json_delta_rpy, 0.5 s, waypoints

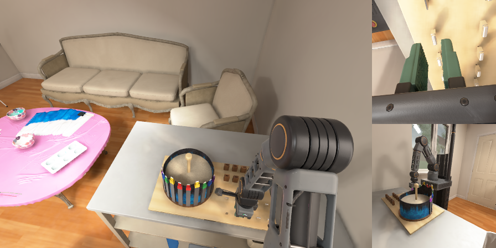R 350 8 832, 0 0 -100, 100 -1 0, 20. Base. Camera 23 180 1574, 74 12 -66, 16 -99 0

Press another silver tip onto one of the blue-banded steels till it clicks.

{"arm": {"position": {"x": 0.0, "y": 0.1, "z": -29.3}, "grip": 0.00}}
